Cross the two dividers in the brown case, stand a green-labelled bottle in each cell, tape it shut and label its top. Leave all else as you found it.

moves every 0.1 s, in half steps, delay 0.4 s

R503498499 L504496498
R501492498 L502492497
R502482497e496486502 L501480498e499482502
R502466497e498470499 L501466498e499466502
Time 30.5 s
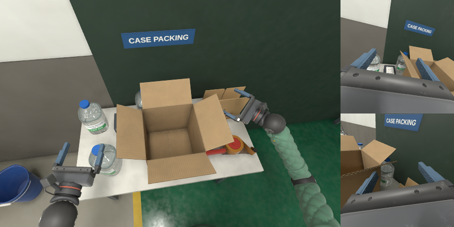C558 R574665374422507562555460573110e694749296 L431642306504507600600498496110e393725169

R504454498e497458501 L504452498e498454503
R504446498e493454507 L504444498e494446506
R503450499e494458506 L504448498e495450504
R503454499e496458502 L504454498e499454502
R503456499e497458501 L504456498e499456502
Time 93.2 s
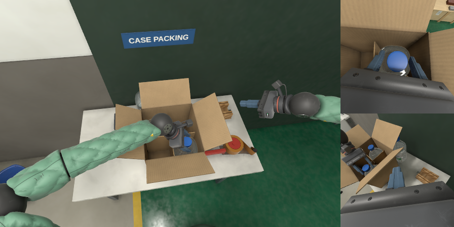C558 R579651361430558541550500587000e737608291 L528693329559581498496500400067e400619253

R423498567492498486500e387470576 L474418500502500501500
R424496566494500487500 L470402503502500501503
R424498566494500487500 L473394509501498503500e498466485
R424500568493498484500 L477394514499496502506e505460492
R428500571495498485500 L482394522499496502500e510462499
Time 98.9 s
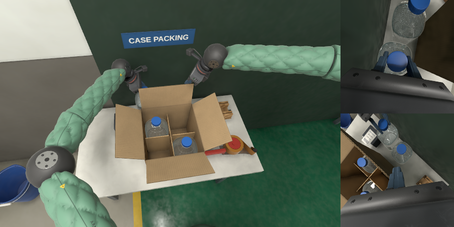C558 R524656390462591519544500590000e661582331 L472696407547588507513500401047e421626279

hold
hold
L501476498
L501454498
L503420499
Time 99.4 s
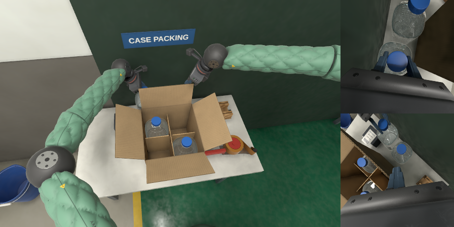C558 R524656390462591519544500590000e661582331 L472696407547588507513500401047e421626279

L504392498
L500366496e519460512
L499362494e522460514
L501368498e529458518
L502378501e531466519
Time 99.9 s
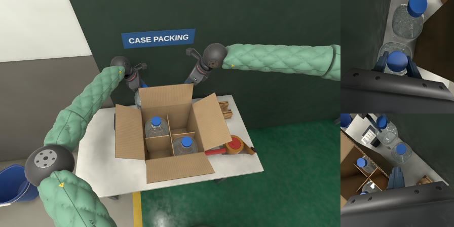C558 R524656391462591519544500590000e661582330 L472690407546588505514499401047e421623279

L502378501e532466520
L501376498e534464521
L501374498e537464523
L502376497e541466525
L504378498e545466526
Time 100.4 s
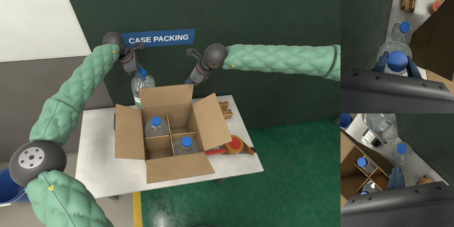C558 R524656390462591519544500590000e661581330 L472659407546588505513499401047e422609277

L504376498e549466528
L504378498e554468531
L503378499e560468533
L501376498503498499500e563470535
L503378495e567468532
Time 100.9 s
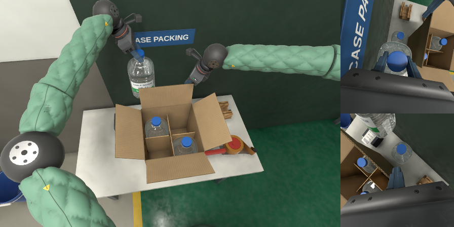C558 R524656390462591519544500590000e661581330 L472630407547588506513499401047e427596277

L506384483e558468524
L514394466502498501500e539470510
L520428434e490480478
L526464405e452492449
L524484393e442500442
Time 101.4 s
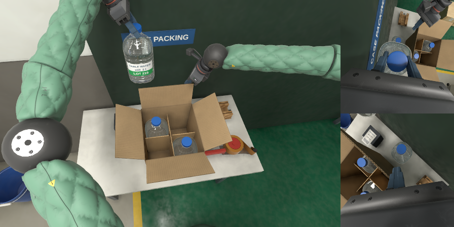C558 R524656390462591519544500590000e661581330 L472600407547588506514499401047e437584279

L526484394e449500445
L531486397500500500500e454502445
L533488398e458506450
L533488394e459506449
L531486394500500500500e463504449
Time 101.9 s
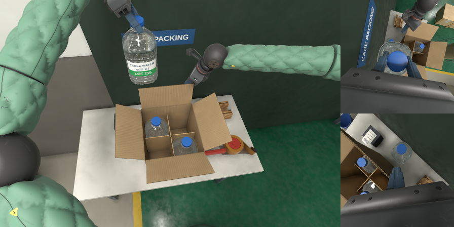C558 R524656390462591519544500590000e661581330 L478587388546588507515500401047e426577265

L531486394e466504448
L531486394e469506452
L532486395e470508453
L530490399501498498500e472510454
L530508403e472516454
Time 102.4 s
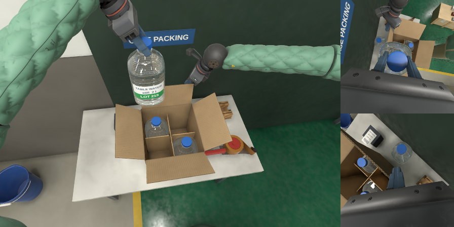C558 R524656390462591519544500590000e661582331 L486587360546588507516500401047e411576245

L524530416e473524464
L516560448e476534482
L505584480e479540499
L501594498e484540507
L500586500e488538511
